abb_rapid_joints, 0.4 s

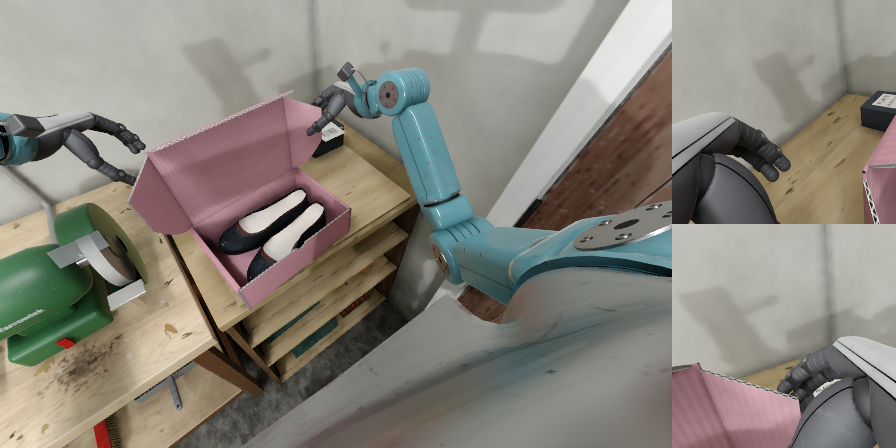R joints 29 23 9 104 34 -73 52, 589 -317 245, 44 63 -64, 82 -57 1, 66, tips 15 6 125, 21 87 126, 5 87 126. L joints 68 15 -41 68 63 -65 19, 628 33 264, -7 -47 -88, -92 36 -12, 67, tips 15 -6 125, 21 -88 126, 4 -88 125. Torso joints 412. Base. Head -34 52. Camera 100 -44 582, 51 -35 -79, -56 -83 0
T_ROB_R: MoveAbsJ [28.9,22.6,9.0,103.6,34.2,-73.3,51.9], vmax, fine, tool0;
T_ROB_R: g_MoveTo 65.6;
T_ROB_R: Set_thumb [15.5,6.5,124.8];
T_ROB_R: Set_index [20.9,87.2,125.6];
T_ROB_R: Set_middle [4.6,87.0,125.6];
T_ROB_L: MoveAbsJ [67.8,14.8,-41.4,67.7,62.5,-64.9,18.9], vmax, fine, tool0;
T_ROB_L: g_MoveTo 67.1;
T_ROB_L: Set_thumb [15.3,-5.7,124.7];
T_ROB_L: Set_index [20.7,-87.8,125.7];
T_ROB_L: Set_middle [4.5,-87.8,125.3];
Set_torso [412.1];
Set_base [0.0,0.0,0.0];
Set_head [-34.3,51.7];

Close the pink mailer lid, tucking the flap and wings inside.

T_ROB_R: MoveAbsJ [24.1,23.0,10.1,110.7,38.3,-75.7,51.2], vmax, fine, tool0;
T_ROB_R: g_MoveTo 65.8;
T_ROB_R: Set_index [20.6,87.4,125.5];
T_ROB_R: Set_middle [4.6,87.2,125.6];
T_ROB_L: MoveAbsJ [61.2,19.9,-42.9,88.3,56.6,-67.9,32.0], vmax, fine, tool0;
T_ROB_L: g_MoveTo 66.9;
T_ROB_L: Set_thumb [15.4,-5.8,124.7];
T_ROB_L: Set_index [21.4,-87.6,126.0];
T_ROB_L: Set_middle [4.5,-87.9,125.3];
Set_base [0.2,0.2,0.0];
